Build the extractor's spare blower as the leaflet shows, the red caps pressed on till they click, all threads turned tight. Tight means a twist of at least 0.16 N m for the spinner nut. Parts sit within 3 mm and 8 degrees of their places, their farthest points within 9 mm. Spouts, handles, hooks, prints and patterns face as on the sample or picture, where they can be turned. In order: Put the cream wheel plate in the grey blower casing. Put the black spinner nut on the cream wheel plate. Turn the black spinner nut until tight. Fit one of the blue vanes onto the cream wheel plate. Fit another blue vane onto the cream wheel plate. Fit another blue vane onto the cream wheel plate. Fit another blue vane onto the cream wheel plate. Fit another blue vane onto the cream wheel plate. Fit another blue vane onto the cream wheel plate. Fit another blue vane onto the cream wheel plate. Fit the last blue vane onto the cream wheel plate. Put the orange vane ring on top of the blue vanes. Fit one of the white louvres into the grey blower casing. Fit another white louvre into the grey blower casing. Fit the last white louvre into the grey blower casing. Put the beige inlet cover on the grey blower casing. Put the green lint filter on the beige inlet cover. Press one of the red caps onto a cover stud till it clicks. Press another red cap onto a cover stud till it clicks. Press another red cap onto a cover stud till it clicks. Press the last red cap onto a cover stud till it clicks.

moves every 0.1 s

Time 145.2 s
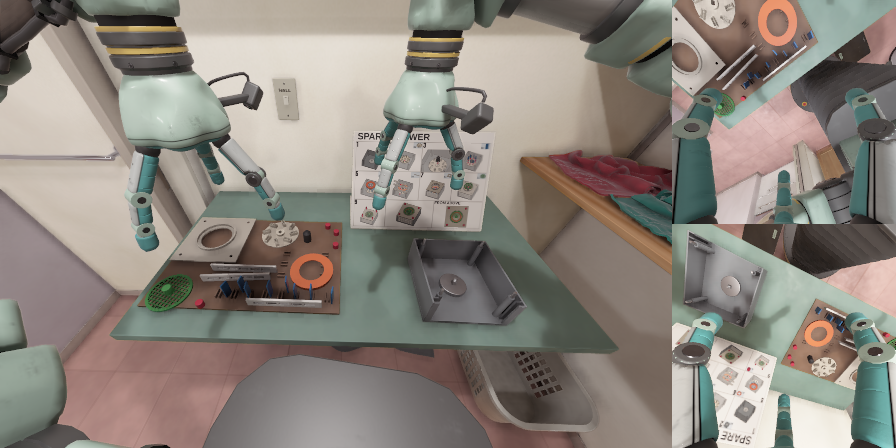C541 R529545331500600500401500516142t500418647i571541647m429541647e586506295 L462543311500600500599500484142t500582647i571459647m429459647e398513307 E508541

R501499498 L501499498
B500503504
B501512515
L499499499 B502524529
B502536543
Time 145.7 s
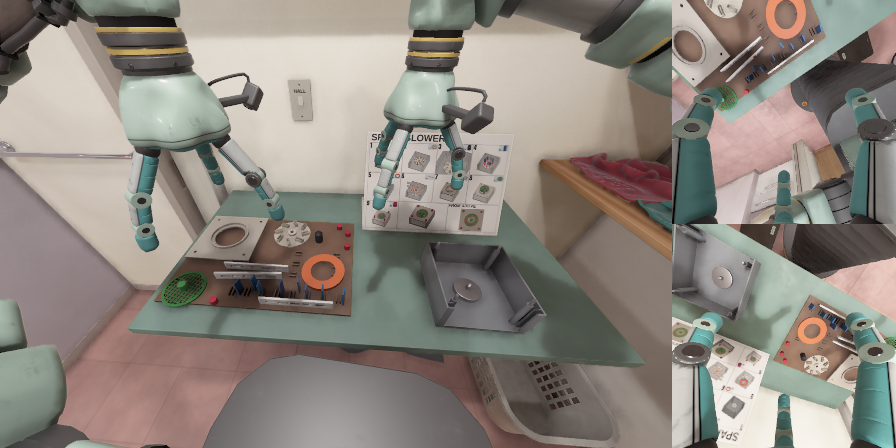C541 R529545332499600500401499516142t500418647i571541647m429541647e586506294 L461543311499600500599501484142t500582647i571459647m429459647e398513309 E508541

B502546555
B501553565
B501558571
B501560574
B501560573
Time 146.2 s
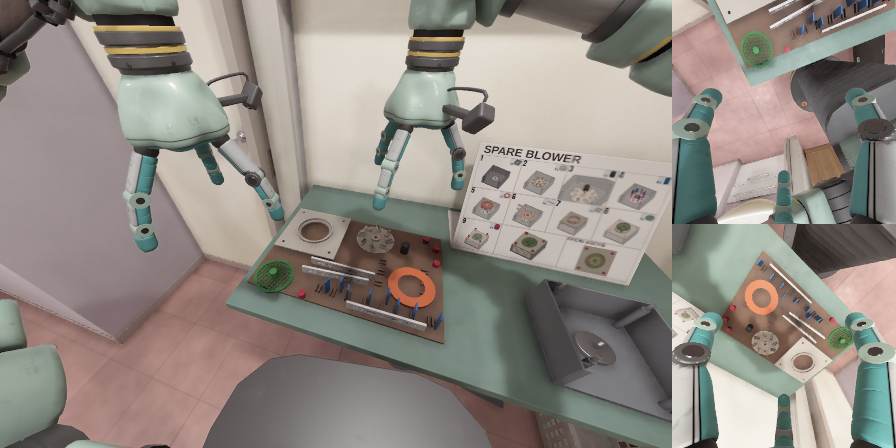C541 R530545331500600499401500516142t500418647i571541647m429541647e592505291 L462543310500600500599500484142t500582647i571459647m429459647e404513308 E508541

B501557570
R501499498 B501551563
B501543554
B501534542
B502523528
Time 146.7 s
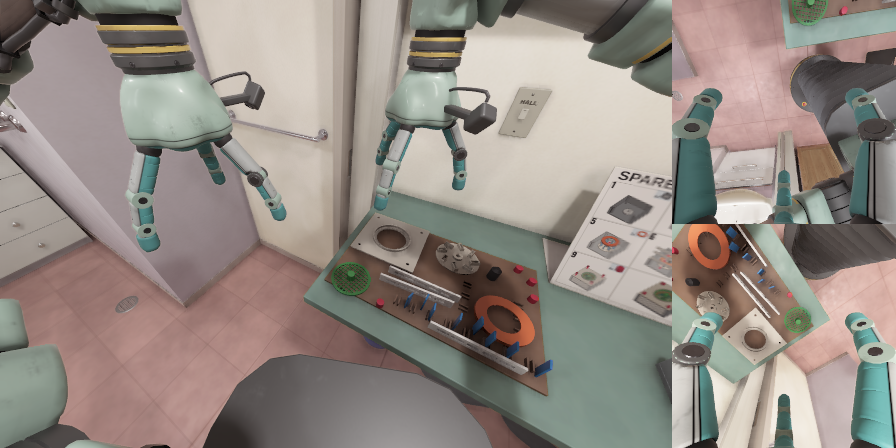C541 R530545331501600499401501516142t500418647i571541647m429541647e591505293 L463543310501600500599499484142t500582647i571459647m429459647e403513307 E508541

B501511513
hold
hold
hold
hold
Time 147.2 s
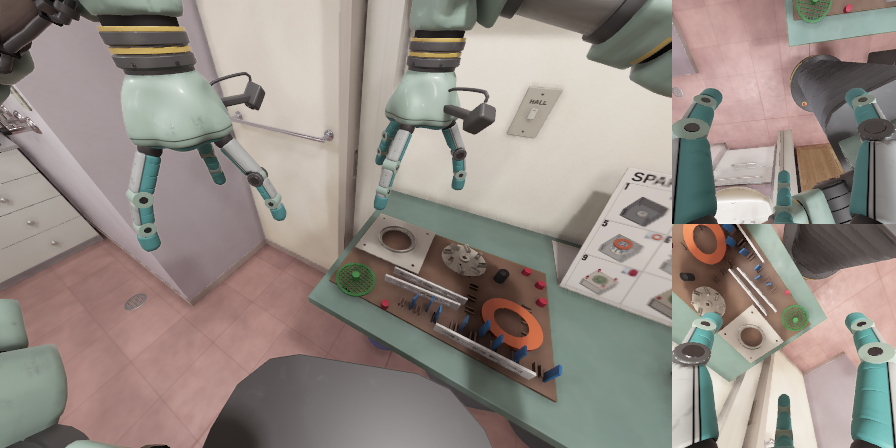C541 R529545331500600499401500516142t500418647i571541647m429541647e586506295 L462543311500600500599500484142t500582647i571459647m429459647e398513307 E508541

hold
hold
hold
hold
hold
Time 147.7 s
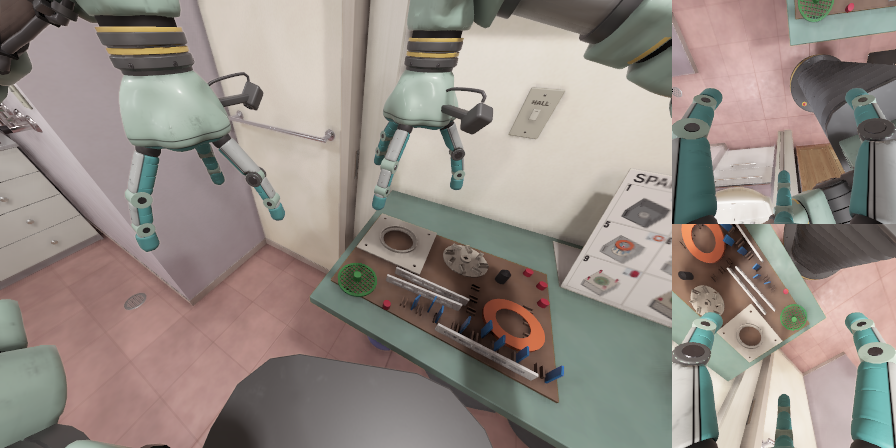C541 R529545331500600499401500516142t500418647i571541647m429541647e586506295 L462543311500600500599500484142t500582647i571459647m429459647e398513307 E508541

hold
hold
hold
E487499
E461496
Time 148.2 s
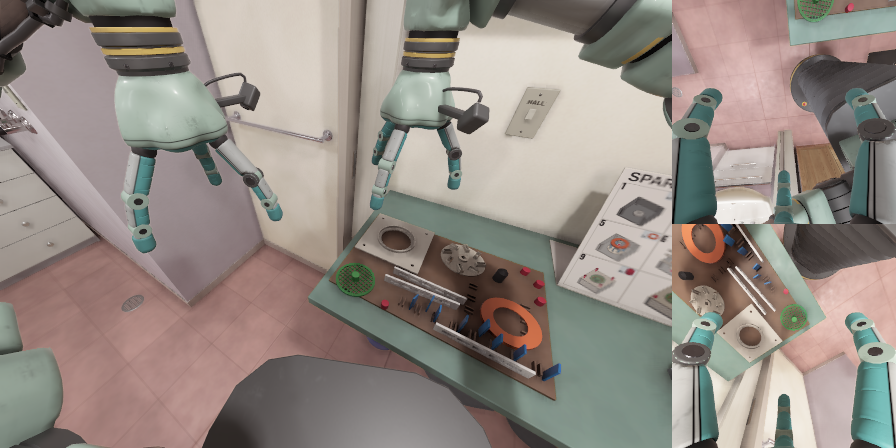C541 R527545332500600499401500513142t500418647i571541647m429541647e585506297 L460543310500600500599500487142t500582647i571459647m429459647e397513304 E507541

E426493
E395490
E374488
E368488
E378489
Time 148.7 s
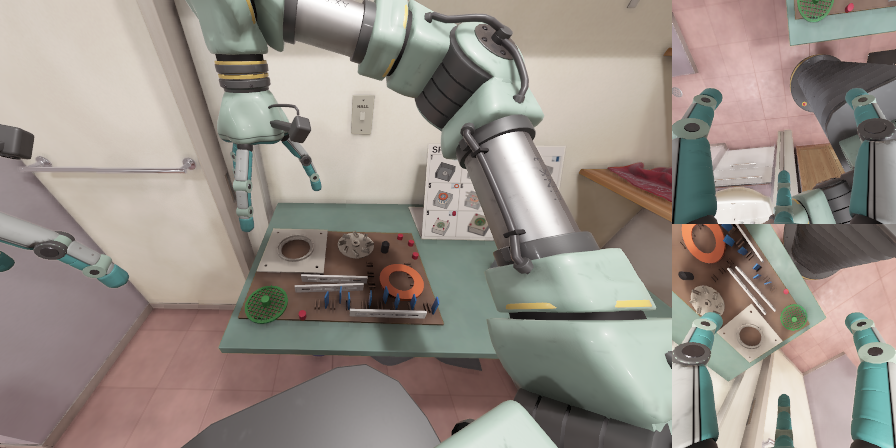C538 R466546330500600500410500457142t500418647i571541647m429541647e534507332 L422544274500600500590500543142t500582647i571459647m429459647e372514235 E474538

E403491
E439494
hold
hold
hold
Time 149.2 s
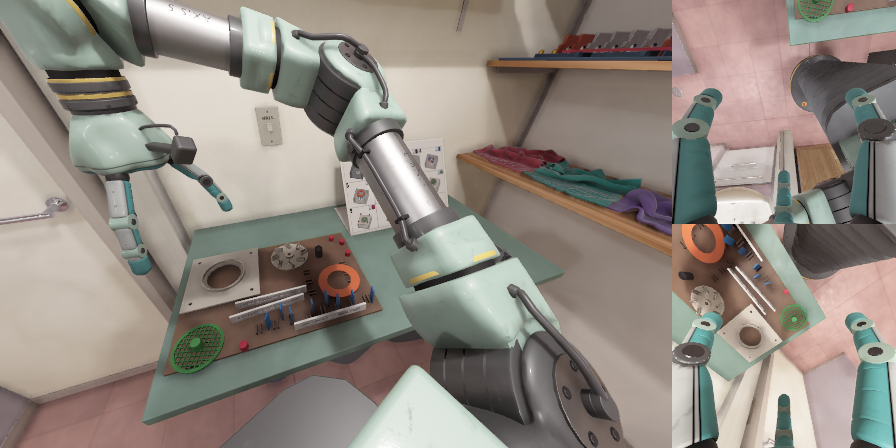C536 R440547316500600500425500434142t500418647i571541647m429541647e505507337 L413545251500600500575500566142t500582647i571459647m429459647e375515200 E458536

hold
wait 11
R505507510t500503500i497498500m503499500 L500499498500499500500
R509516520t500512500i490494500m510494500 L499499497
R512524529i490494500m510494500 L498499496500498500500
R513526532t500510500i491495500m509494500 L498499496500498500500
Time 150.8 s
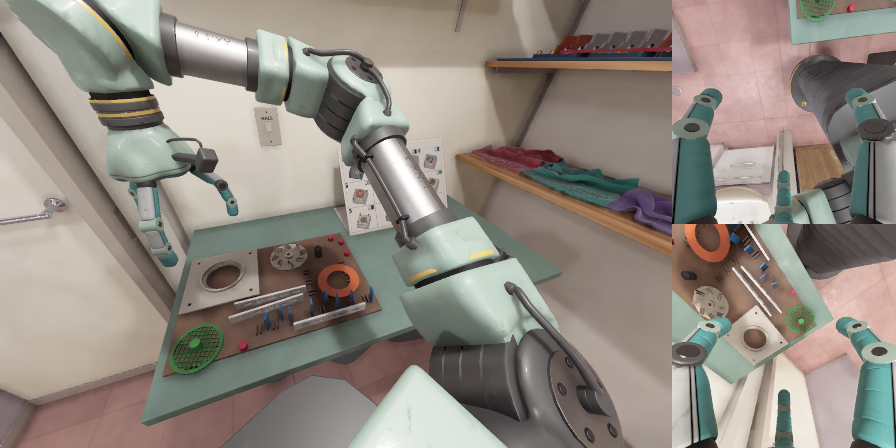C536 R443553323500600500425500434125t500429647i561535647m439535647e508511341 L412545250501600500574500567142t500582647i571459647m429459647e375515199 E458536

R513527533t500507499i491495499m509495499 L498498496500497500500
R513526532t500506500i491495500m509495500 L498498495
R512526532t500505500i490495500m510495500 L498499495500497500500
R512526532t500506500i490494500m510494500 L497499495
R512527532t500507500i490494500m510494500 L497499496500498501500
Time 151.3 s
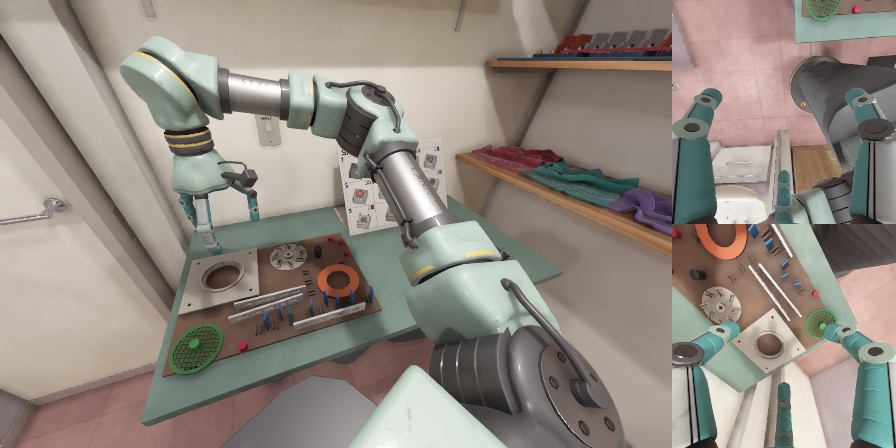C536 R448565338500600499425500434098t500439647i548528647m452528647e515519348 L410545248501600500571500570142t500582647i571459647m429459647e375516196 E458536

R513527532t500508500i490494500m510494500 L497499496500498501500
R513527533t500508500i490494500m510494500 L498499495500497500500
R513526533t500508500i490494500m510494500 L498499495500497500500
R512526532t500509500i490494500m510494500 L498499495
R512526532t500508500i489494500m511494500 L497499495500498500500
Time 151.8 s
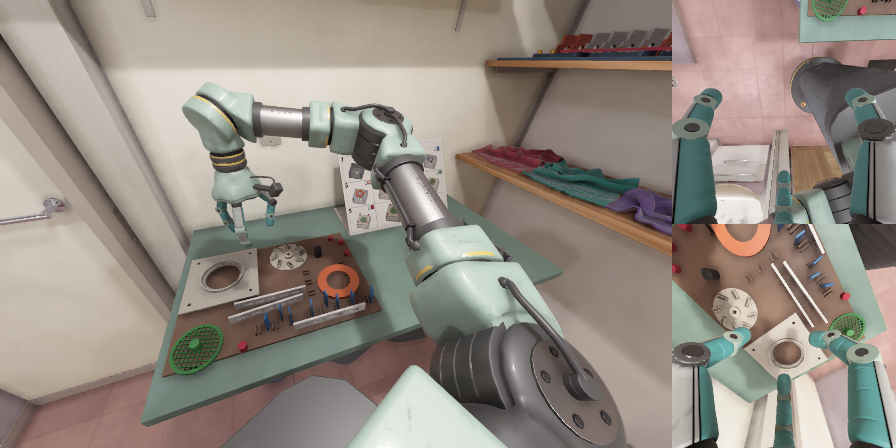C536 R453578353500600499425500434068t500451647i533519647m467519647e522527352 L408545246500600500569500572142t500582647i571459647m429459647e374516193 E458536

R512526532t500512500i489494500m511494500 L497499495500498500500
R512527532t500512500i489494500m511494500 L497499495500497500500
R512527532t500512500i490494500m510494500 L497499495
R512527532t500512500i495497500m505497500 L497499495500498500500
R512527531t500513500i496497500m504497500 L497499495500498500500
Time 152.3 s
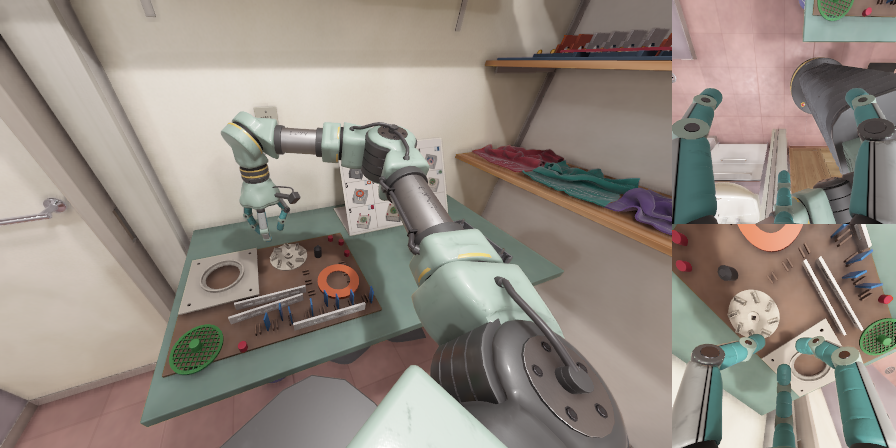C536 R458591368500600499425500434036t500469647i520512647m480512647e527535355 L406545244500600500566500575142t500582647i571459647m429459647e374516190 E458536

R511528530t500512500 L497499495500497500500
R511530528t500507497i488493495m512493495 L497499495e502497493
R510532527t500503500i499500500m501500500 L497499495500498500500e503496492
R509534523t500501500i501501500m499501500 L497498495500498500500
R508536519 L497499495500497500500
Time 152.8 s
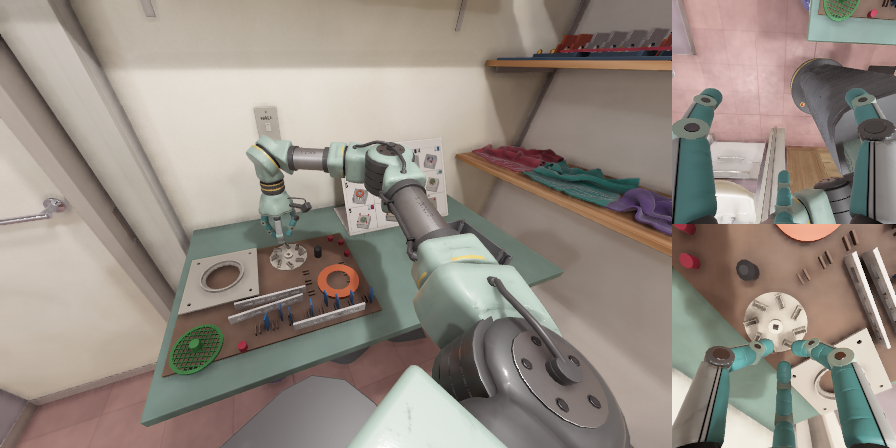C536 R462606380500600499425500434024t500478646i517510646m483510646e529544357 L404545242501600500563500577142t500582647i571459647m429459647e375516186 E458536

R506535512 L497499495
R503532506 L497499495500497501500
R501520501 L497499495
R501509499 L497499495500497500500
L497499495
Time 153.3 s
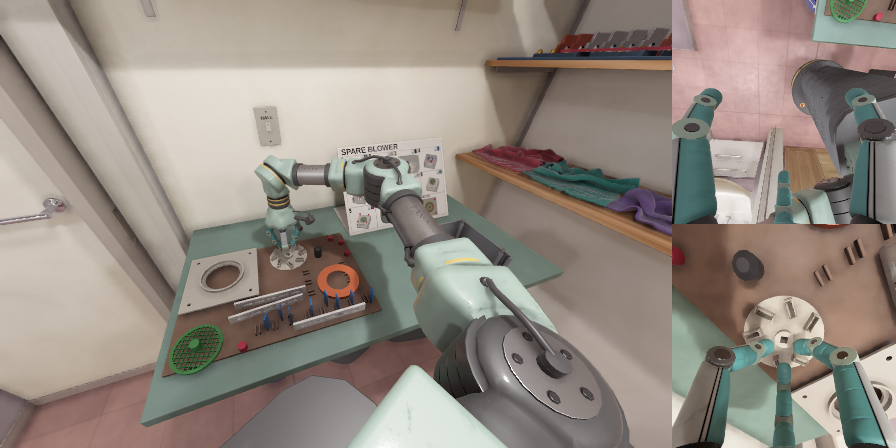C536 R463616383500600500425500434026t500479646i518511646m482511646e529551358 L402545241500600500560500580142t500582647i571459647m429459647e375516184 E458536

L497499495500498500500
hold
L500499498
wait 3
L501498499
R501497499 L502497498
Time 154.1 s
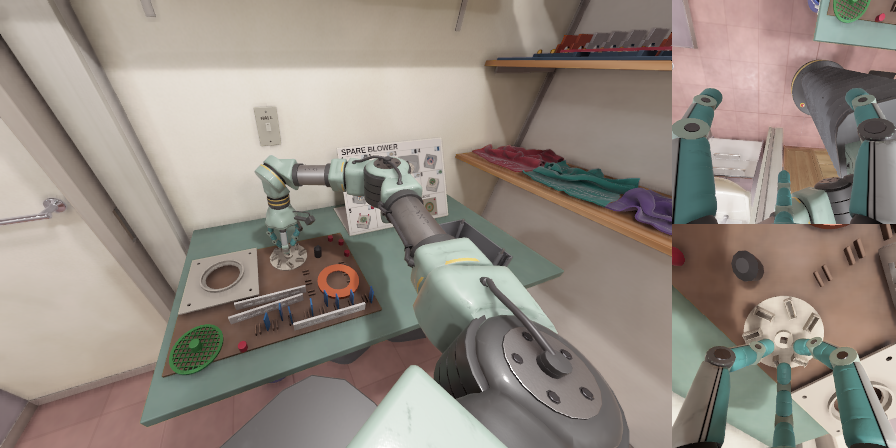C536 R463616383500600500425500434026t500479646i518511646m482511646e529551358 L401545240500600500559500581142t500582647i571459647m429459647e375516182 E458536

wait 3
R501498499
hold
R501500499
R501508499
R501517498
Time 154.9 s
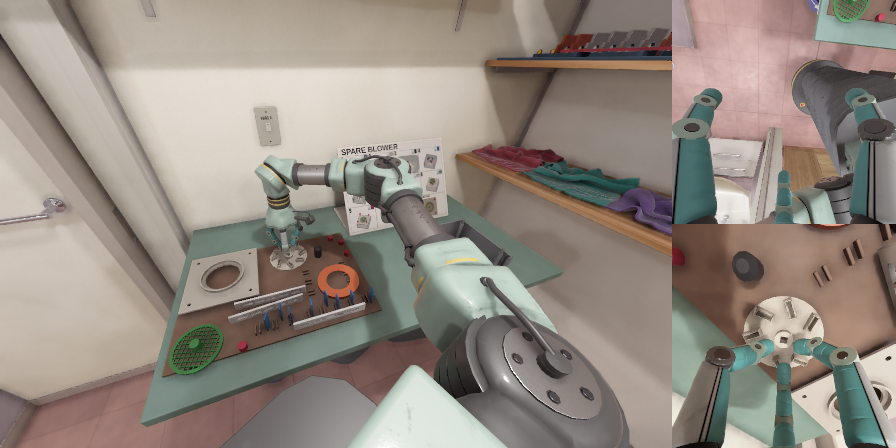C536 R463617383500600500425500434026t500479646i518511646m482511646e529551358 L402545240500600500559500581142t500582647i571459647m429459647e375516182 E458536

R501521499
R501518499
R501510499
hold
hold
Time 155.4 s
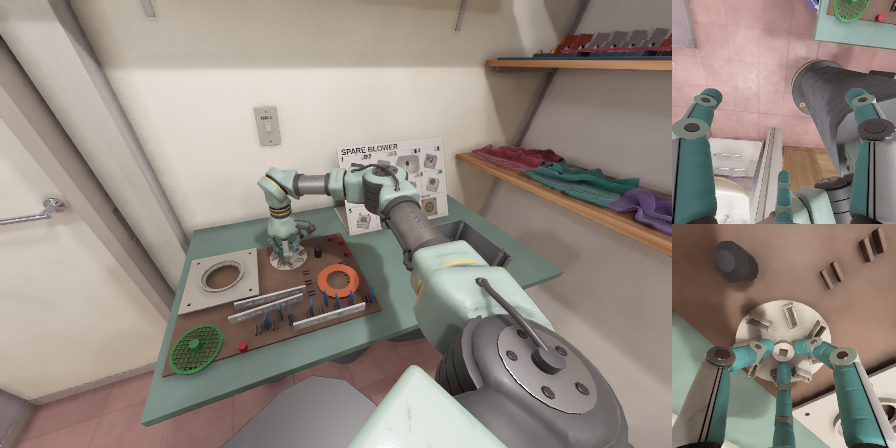C536 R464624383500600500425500434026t500479646i518510646m482511646e529555358 L402545240500600500559500581142t500582647i571459647m429459647e375516182 E458536

hold
Rt500504500i496498500m504498500
hold
Rt500504500i496498500m504498500
Rt500501500i499499500m501499500
Rt500505497i493496496m507496496
hold
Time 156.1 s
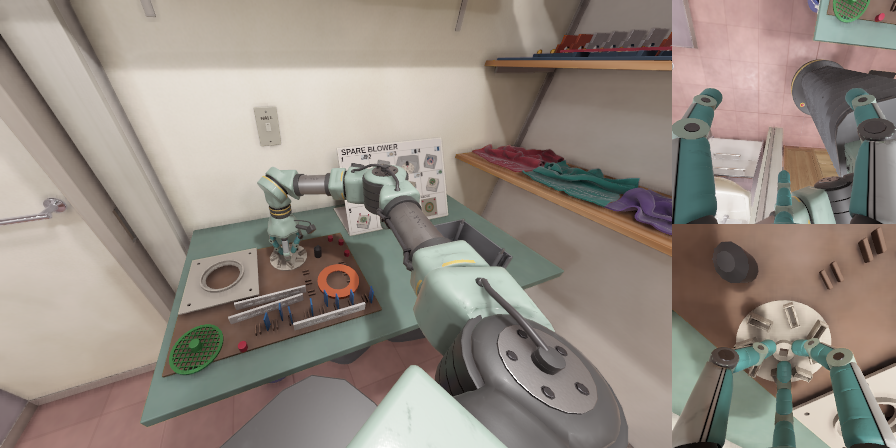C536 R464624383500600500425500434020t500482646i515509647m484509647e529555358 L402545240500600500559500581142t500582647i571459647m429459647e375516182 E458536

Rt500506498i492495497m508495497
Ri495497498m505497498
Rt500503499i494497497m506497497
Rt500504498i493496496m507496496
Rt500505498i492496496m508496496
Ri490495495m510495495
Rt500507497i489494494
Ri488494494m512494494
Rt500508496i487493493m513493493
hold
Rt500510495i485492491m515492491
hold
Rt500512494i483491490m517491490
Ri482490489m518490489
Rt500513493i481490488m519490488
Rt500514492i480489487m520489487
hold
Rt500515491i479488485m521488485
Rt500516491i478488485m522488485
Rt500517491i477487484m523487484
Rt500518490i476487483m524487483
Rt500519489i475486482m525486482
R501497500i474486481m526486481
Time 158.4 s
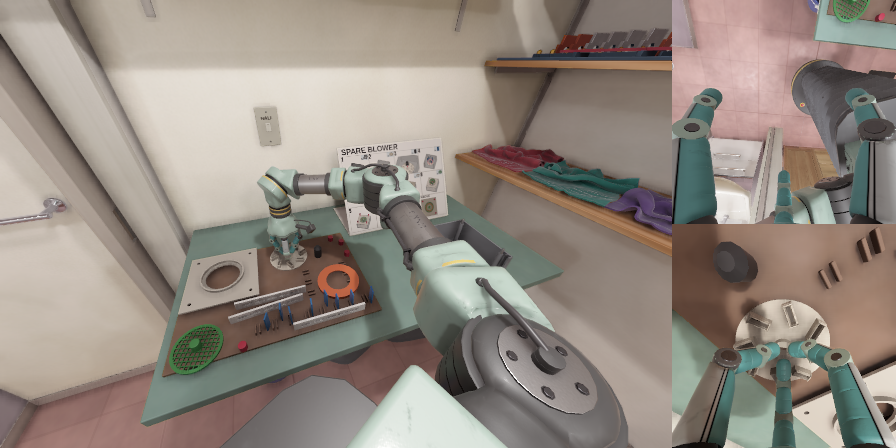C536 R463623383500600500425500434012t500486645i513507645m487507645e529555358 L402545240500600500559500581142t500582647i571459647m429459647e375516182 E458536

R502485500t500520488i473485480m527485480
R505469500i472485479m527485479
R518456499501503501500
R533453497500507500500
R549460497500510500500
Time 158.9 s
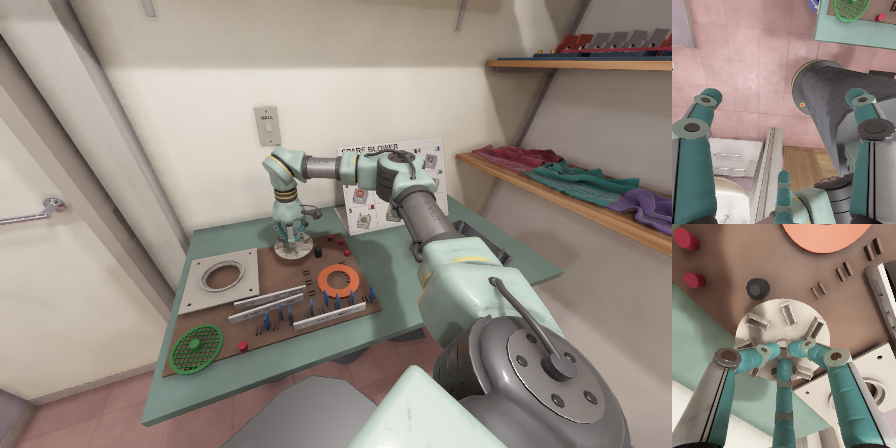C536 R469611382500600500422500437012t500486645i513506646m488507645e536548358 L402545239500600500559500581142t500582647i571459647m429459647e376516182 E458536

R558470497500510500500
R564481498500510500500
R565486498500510500500
R566489497499510500500
R566489497499510499500
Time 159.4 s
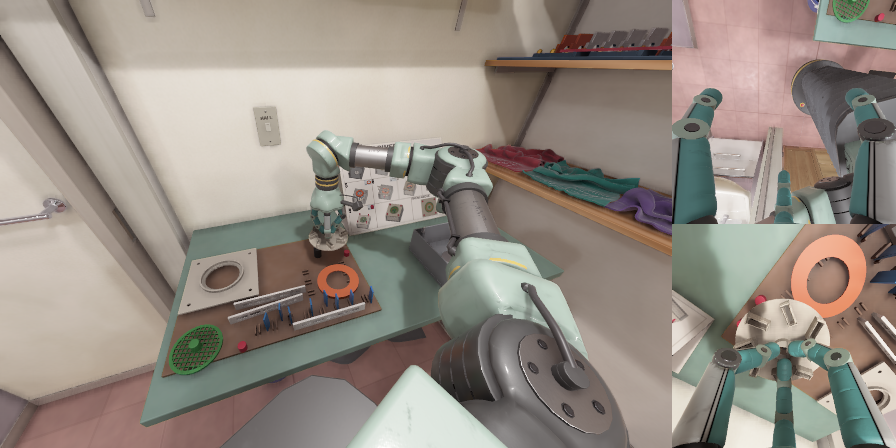C536 R499601381499600500413499451012t500486645i513506646m488507645e562545354 L402545240500600500559500581142t500582647i571459647m429459647e375516182 E458536

R566490497500510499500
R565490497500510499500
R565490496500511500500
R566490496500511500500
R566490497500511500500
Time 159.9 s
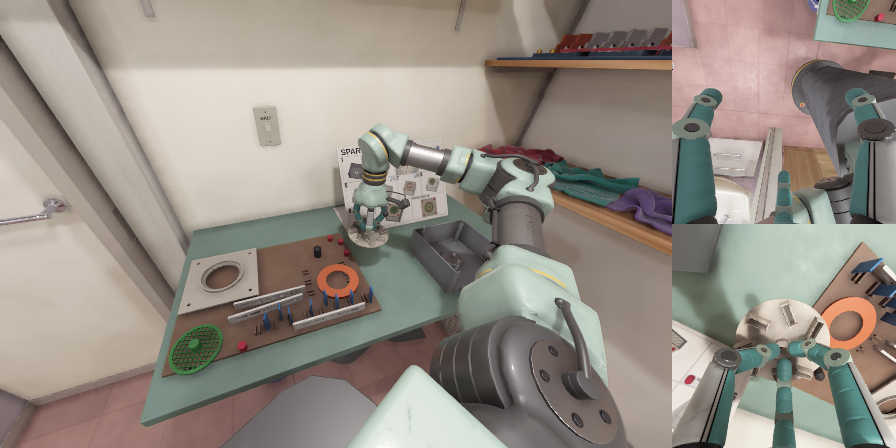C536 R526598380499600500406500465012t500486645i513506646m488507645e586547344 L402545240500600500559500581142t500582647i571459647m429459647e375516182 E458536

R566490497500510499500
R565490497499510499500
R565490496500510499500
R565489497500510499500
R566490497500510499500
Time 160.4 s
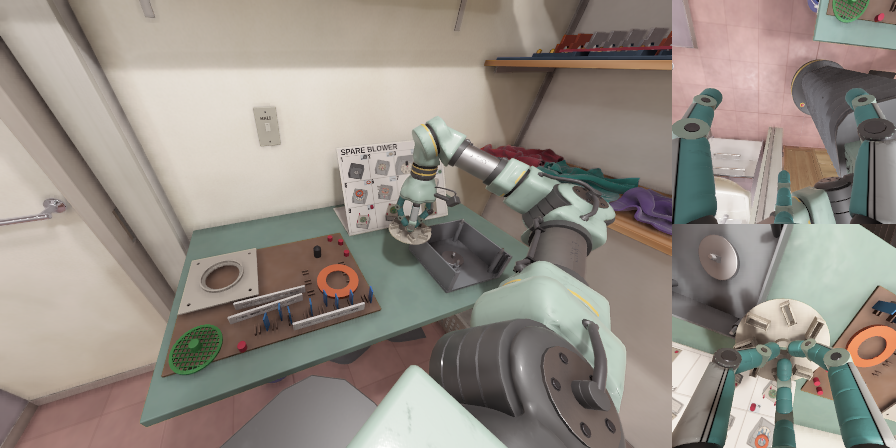C536 R558594379500600500402500482012t500486645i513506646m488507645e603554331 L401545240500600500559500581142t500582647i571459647m429459647e375516183 E458536

R566491497500510500500
R565495496500510500500
R564503496500510499500e522505473
R561514496500510499500e520499474
R551529497500510499500e518499474
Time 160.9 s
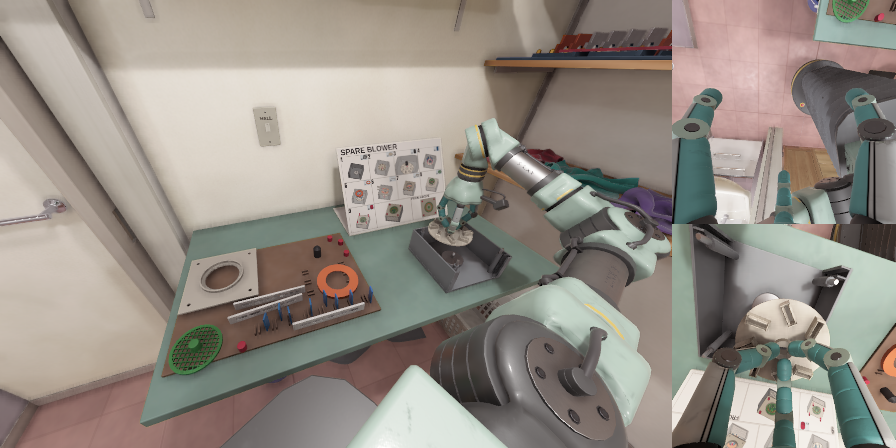C536 R587596378499600500400499497012t500486645i513506646m488507645e613559318 L401545240500600500559500581142t500582647i571459647m429459647e375516183 E458536

R538540498500510499500e514502478
R521542498e508509485
R509535498e504510492
R501520499e501507497
Re500501500
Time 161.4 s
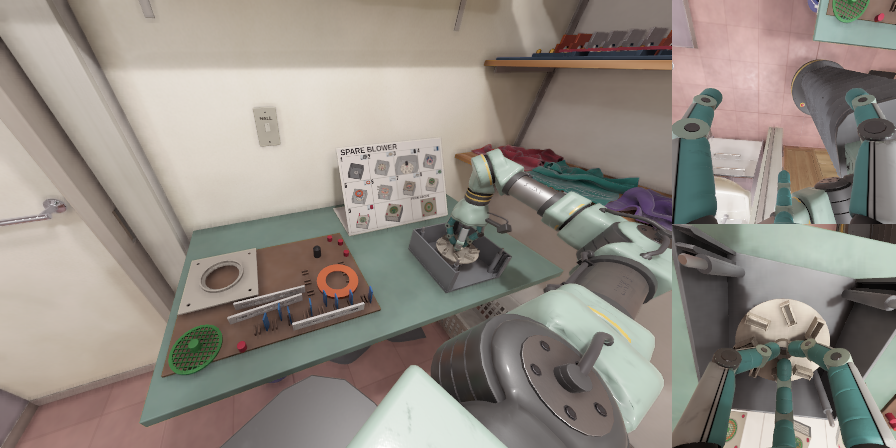C536 R594611377500600499400500505012t500486645i513506646m488507645e617562312 L401545240500600499559500581142t500582647i571459647m429459647e374516183 E458536

hold
hold
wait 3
R500499498500501500500
R499500498500502500500
R499502498499503501500
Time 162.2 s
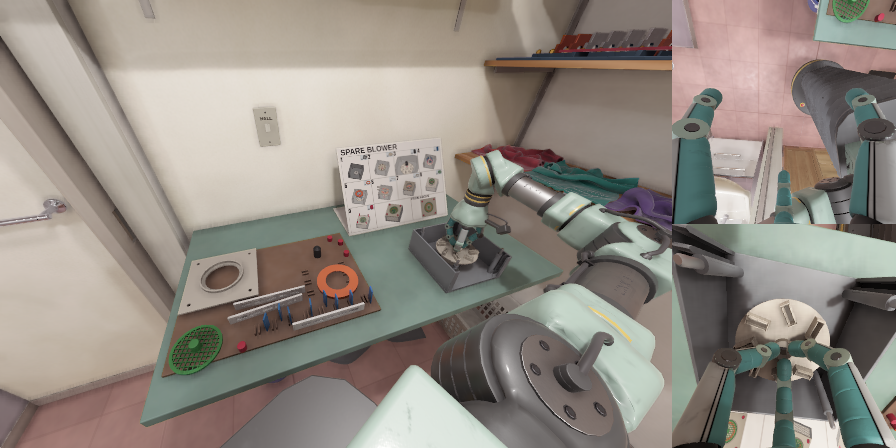C536 R594612377500600499400500505012t500486645i513506646m488507645e617562312 L401545240500600500559500581142t500582647i571459647m429459647e375516183 E458536

R499504498499503501500
R499505499499503500500
R499505499
R499504499
R500504498
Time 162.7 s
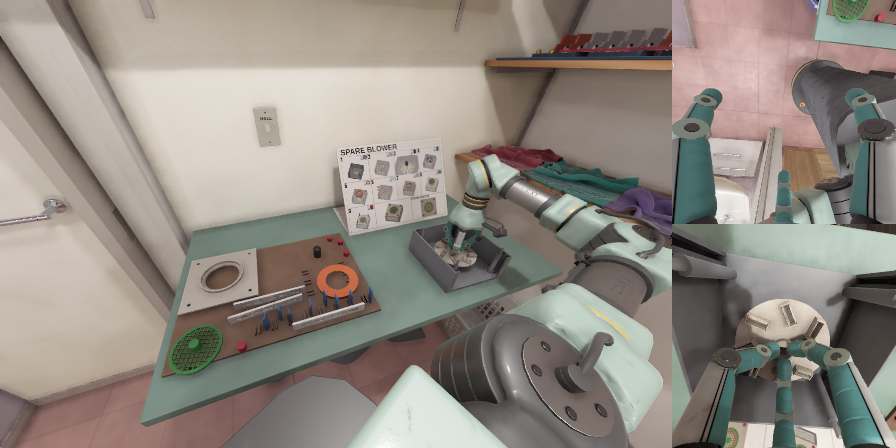C536 R594615377500600498400500509012t500486645i513506646m488507645e617562312 L401545240500600500559500581142t500582647i571459647m429459647e375516183 E458536

R500505498
R500505498
R500505499
R500505499
R500505499
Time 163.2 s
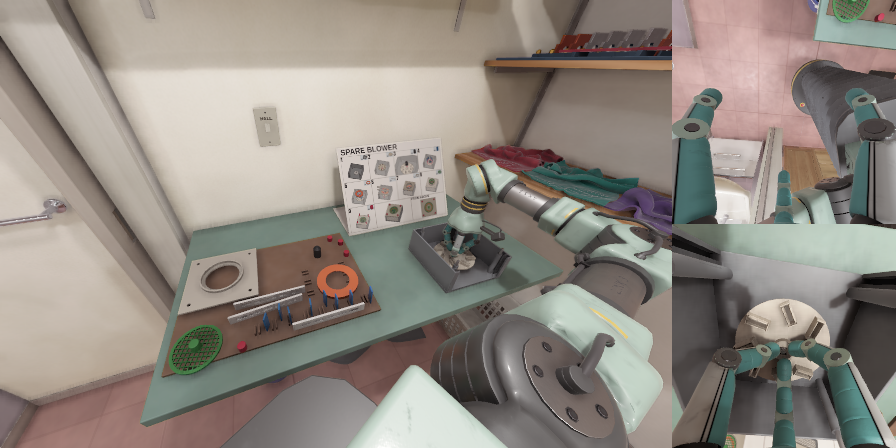C536 R594618377500600498400500509012t500486645i513506646m488507645e617563312 L401545240500600500559500581142t500582647i571459647m429459647e375516183 E458536

R500505498
R500504498
hold
R500500499
R500499499
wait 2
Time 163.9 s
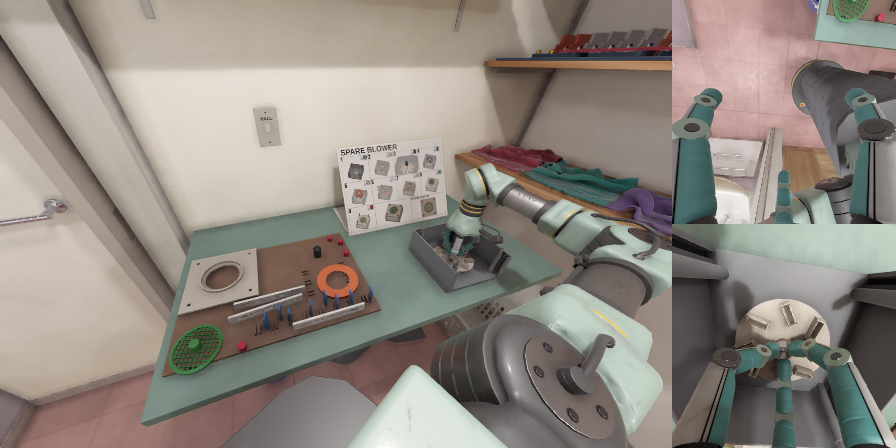C536 R594620377500600498400500509012t500486645i513506646m488507645e617563312 L401545240500600500559500581142t500582647i571459647m429459647e375516183 E458536

Ri472485479
R500498499t500512493i481490487m517490488
Rt500498499i498500497m501499497
R500496499t500489501i509506501m490506501
R500483499t500487502i511508502m488507502
R498468499500499500500i511508502m488507503
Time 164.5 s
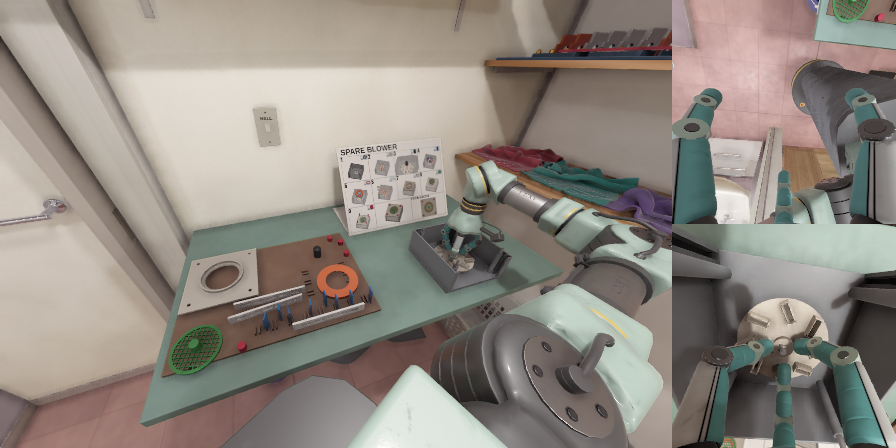C536 R594617377500600498400500509031t500475646i520511646m480512646e617563312 L401545240500600499559500581142t500582647i571459647m429459647e374516183 E458536

R491454499500496500500t500496501i505504501m494503501e496490508
R481449499500492500500i501501500m499501500
R465454500500489500500
R452466501500486500500
R442481502500485500500
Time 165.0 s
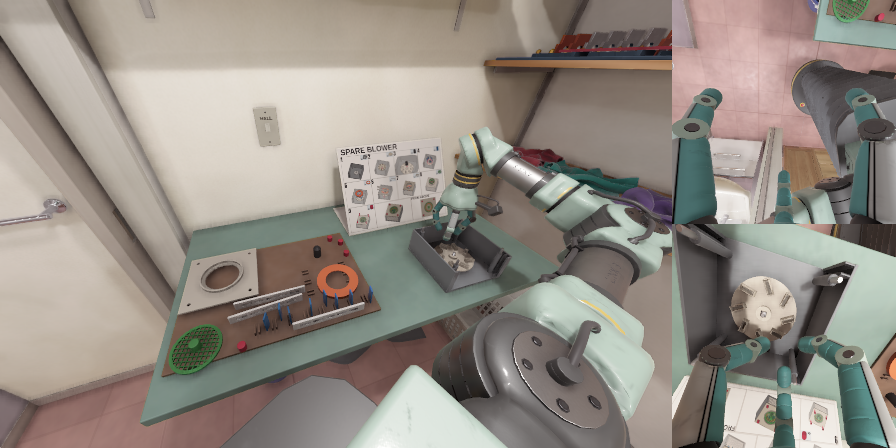C536 R581598378500600498400500494037t500473647i523514647m477514646e614557318 L401545240500600500559500581142t500582647i571459647m429459647e375516183 E458536

R439492502500485501500
R437500502500485501500
R437504502501485501500
R437505502501485500500
R438506502501485500500
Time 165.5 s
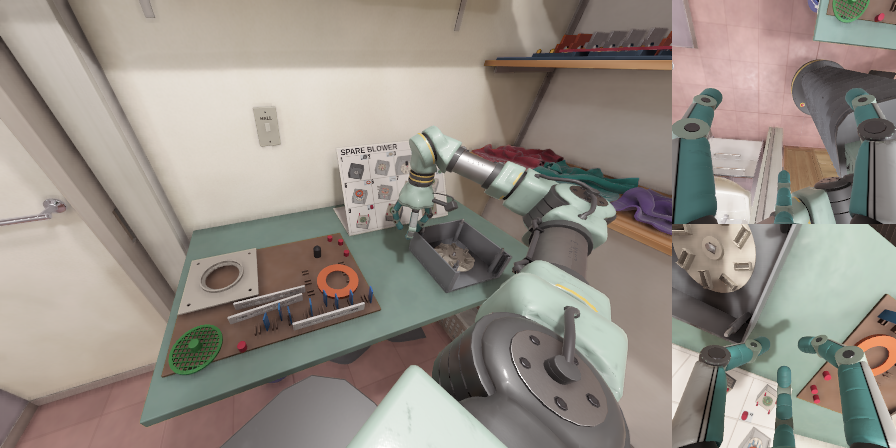C536 R552599380500600499404500471037t500473647i523514647m477514646e603554331 L401545240500600499559500581142t500582647i571459647m429459647e375516183 E458536

R438506502500485501500
R437507502500485501500
R437506502500485501500
R437506502501485500500e455493528
R437506501501484501500e452493527
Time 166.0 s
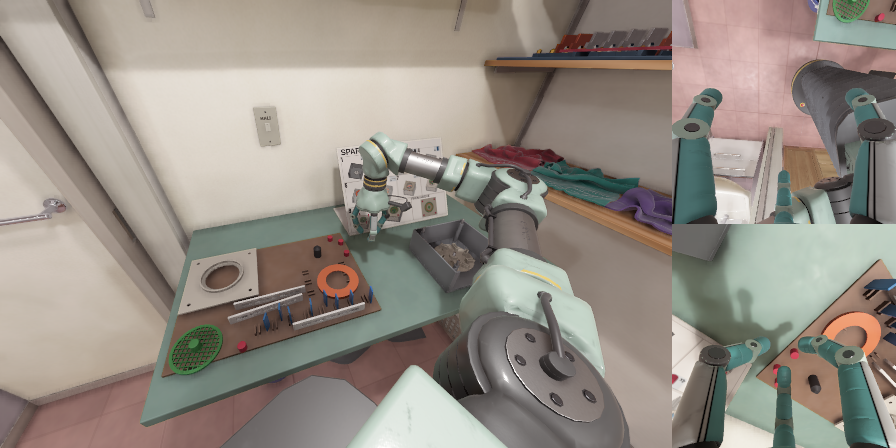C536 R524603382500600499414500449037t500473647i523514647m477514646e586552345 L401545240500600499559500581142t500582647i571459647m429459647e375516182 E458536

R438506502501484501500e450496525
R438507502500485501500
R438508502500485500500
R439512502501485500500
R444517501501486500500
